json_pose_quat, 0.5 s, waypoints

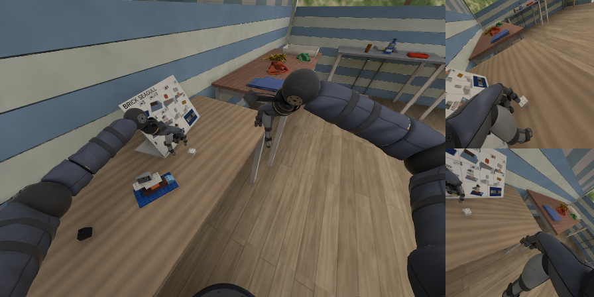R 547 -195 242, 0 0 -100, 100 0 0, 96, tips 15 -12 123, 21 106 124, 4 106 125, -13 107 122, -28 104 102. L 676 125 93, -13 -16 -98, -79 61 0, 39, tips 15 -10 124, 15 -84 125, 6 -44 74, -10 -40 66, -21 -40 59. Base. Camera 133 -9 561, 74 -8 -67, -11 -99 0
{"right": {"position": [0.547, -0.195, 0.242], "rotation": [0.000, -0.707, -0.707, 0.000], "gripper": 0.096, "thumb": [0.015, -0.012, 0.123], "index": [0.021, 0.106, 0.124], "middle": [0.004, 0.106, 0.125], "ring": [-0.013, 0.107, 0.122], "little": [-0.028, 0.104, 0.102]}, "left": {"position": [0.676, 0.125, 0.093], "rotation": [0.094, 0.437, -0.893, 0.046], "gripper": 0.039, "thumb": [0.015, -0.010, 0.124], "index": [0.015, -0.084, 0.125], "middle": [0.006, -0.044, 0.074], "ring": [-0.010, -0.040, 0.066], "little": [-0.021, -0.040, 0.059]}, "base": [0.000, 0.000, 0.000]}

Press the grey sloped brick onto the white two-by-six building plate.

{"right": {"position": [0.547, -0.196, 0.242]}, "left": {"position": [0.551, 0.221, 0.154], "rotation": [0.276, 0.213, -0.935, 0.061], "gripper": 0.043, "thumb": [0.015, -0.008, 0.124], "index": [0.015, -0.086, 0.125], "middle": [0.006, -0.044, 0.075], "ring": [-0.010, -0.040, 0.067], "little": [-0.021, -0.040, 0.060]}}
